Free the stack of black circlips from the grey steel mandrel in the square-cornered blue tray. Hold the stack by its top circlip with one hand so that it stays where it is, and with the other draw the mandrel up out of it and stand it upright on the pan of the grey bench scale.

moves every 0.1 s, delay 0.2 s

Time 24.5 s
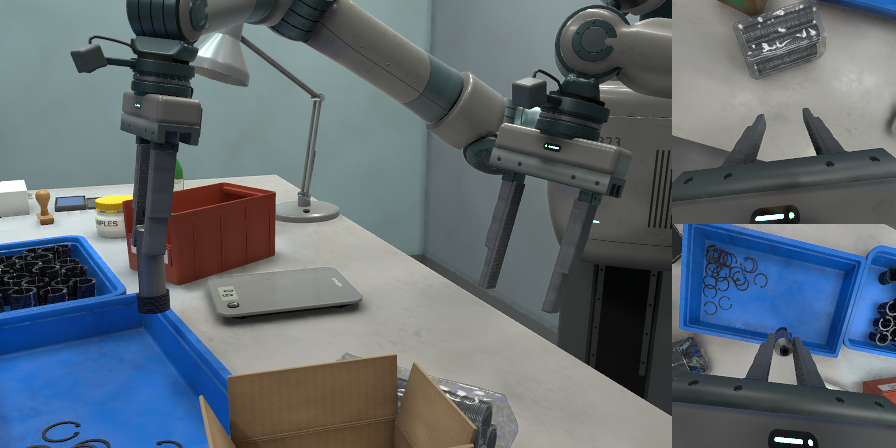C514 R450556440487599493449500586030e486478526 L545564422471595490433487573064e645514406

R553504520500510499500 L464505526492523516500
R553504519500510500500e502493515 L464505527492523516500
R552506519501509500500e501496512 L464504527491522515500
R550509518500509500500e502496508 L464504528491522515500
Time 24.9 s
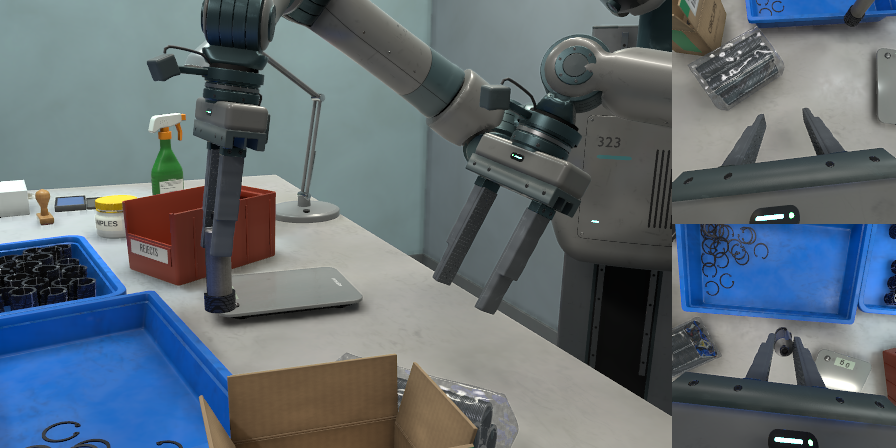C514 R466558446487599494458500591030e488473532 L534566430454588491455485588064e643519406

R542517515500507499500e502496501 L464504528491522515500
R532525512500506499500 L465505528492523515500
R520529507 L465505527492522516500
R510528504 L464507526492521515500
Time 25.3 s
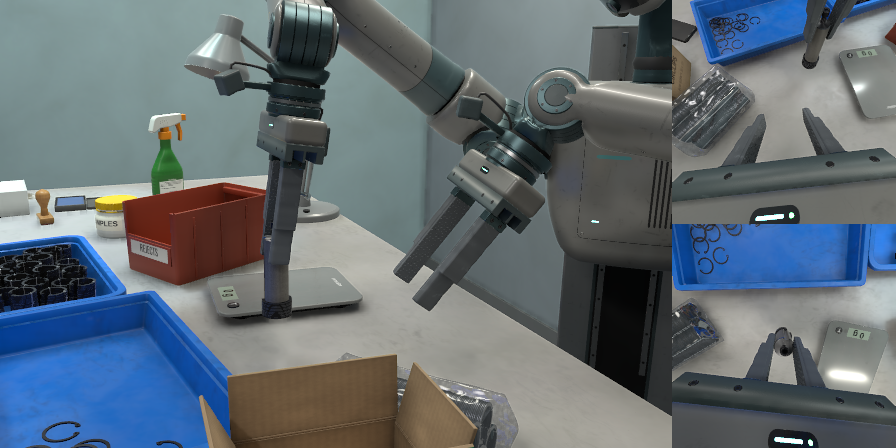C514 R483563451486599495467500595030e489471536 L520568440437578497483490598064e640526407

R504522502 L464511523493517512500
R502515501 L465515519495513509500
R501510501 L471516513497507506500
R502506501 L479514507
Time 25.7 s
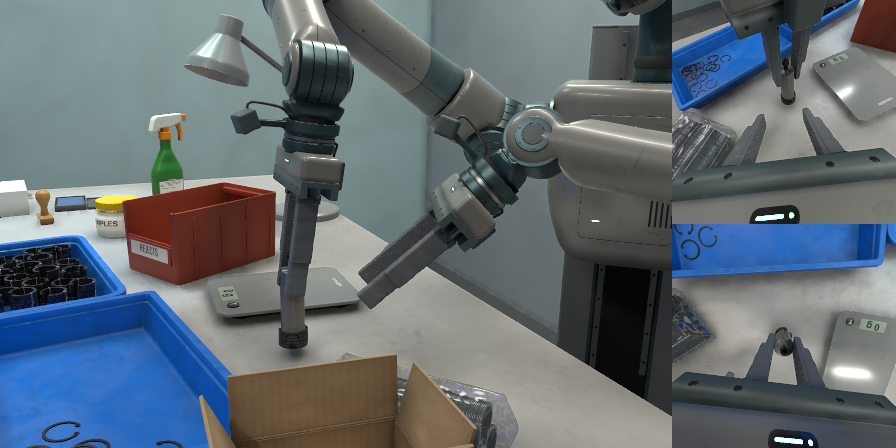C514 R486573452487599496469500595030e488473534 L507572448426567507508498600064e635535409

R502503501 L489508503
hold
L501500501500500500500
hold
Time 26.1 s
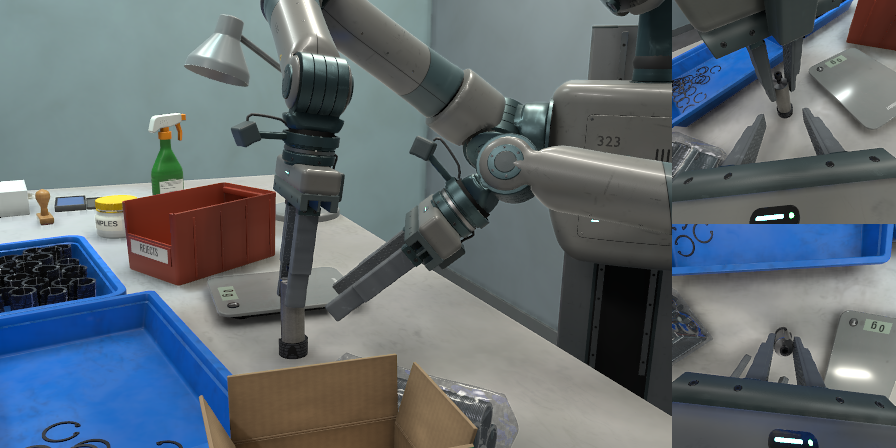C514 R486576452487599496469500595030e488474533 L500576451424564509512500599064e629540412

hold
L493505501
R501499501 L486512503
L479519504
L476520504
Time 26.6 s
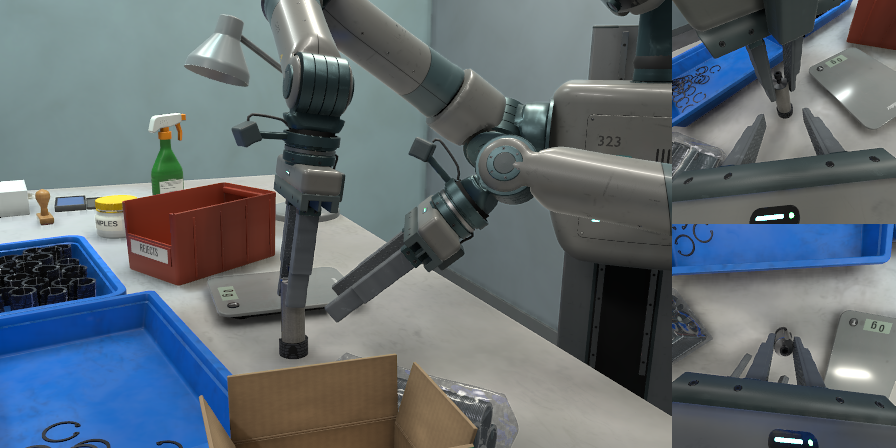C514 R486576452486599496469500595030e488474533 L499578451424564509512500599064e627542413

L475520504
L477520504
L480517504
L485513503
